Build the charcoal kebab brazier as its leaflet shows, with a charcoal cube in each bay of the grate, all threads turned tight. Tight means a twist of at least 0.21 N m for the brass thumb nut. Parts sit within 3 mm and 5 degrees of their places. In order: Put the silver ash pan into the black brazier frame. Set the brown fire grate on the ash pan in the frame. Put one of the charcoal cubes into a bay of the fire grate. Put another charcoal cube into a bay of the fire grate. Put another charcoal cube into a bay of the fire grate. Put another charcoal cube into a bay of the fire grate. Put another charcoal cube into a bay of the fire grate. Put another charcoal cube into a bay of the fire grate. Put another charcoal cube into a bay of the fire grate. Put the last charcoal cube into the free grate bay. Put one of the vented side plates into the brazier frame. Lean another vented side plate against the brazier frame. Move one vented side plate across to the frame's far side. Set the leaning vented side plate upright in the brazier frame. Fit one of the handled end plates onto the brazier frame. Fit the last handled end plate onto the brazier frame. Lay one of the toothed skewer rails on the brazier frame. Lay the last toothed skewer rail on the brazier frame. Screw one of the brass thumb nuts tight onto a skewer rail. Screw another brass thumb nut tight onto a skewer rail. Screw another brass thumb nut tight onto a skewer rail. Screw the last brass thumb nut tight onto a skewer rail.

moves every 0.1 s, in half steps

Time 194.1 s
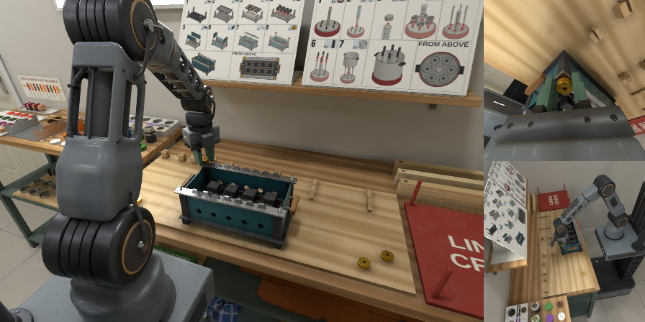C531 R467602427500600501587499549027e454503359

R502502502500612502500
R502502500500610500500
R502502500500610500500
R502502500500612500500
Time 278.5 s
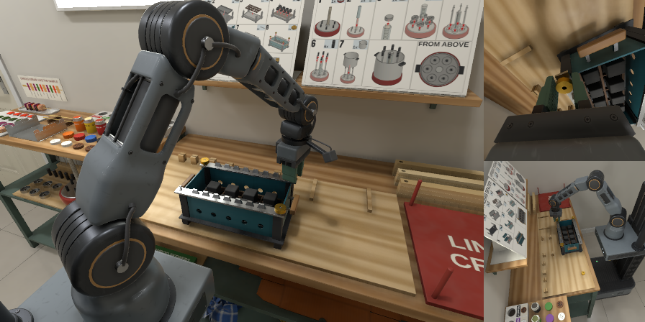C531 R531602404501600501435501424027e479508353

R498502500500606500500
R498502500500608500500
R498502500500608500500
R498502500500608500500
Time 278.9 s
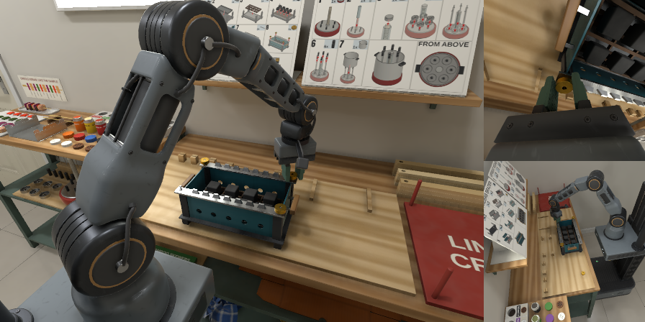C531 R531602404501600501400501491027e479508353

R498502500500608500500
R498502500500600500500
R498502500500564500500
hold
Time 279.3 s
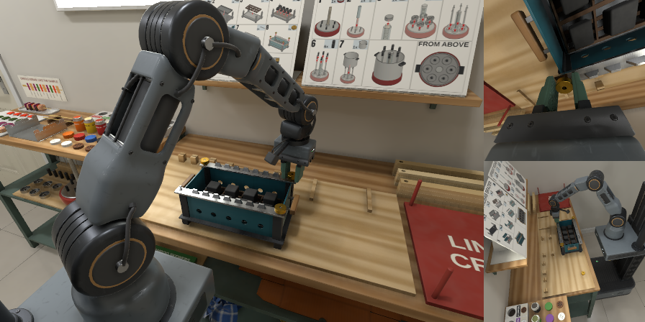C531 R531602404500600501414500551027e479508353

hold
hold
R500500500
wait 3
R498502500500500500510
R498502500500498500507
R498502500500488500500
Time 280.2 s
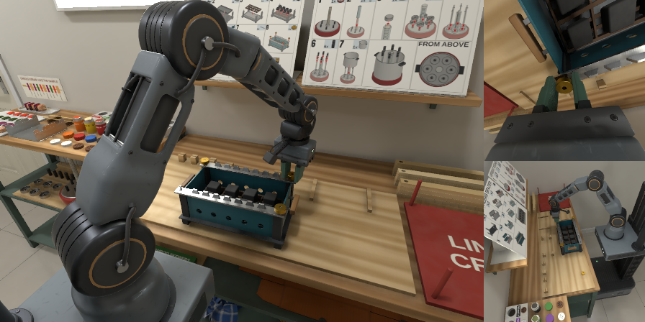C531 R531602404500600501416500555030e479508353

R500502500500474500500
R500500500500440500500
R500498500500408500500
R500498500500392500500
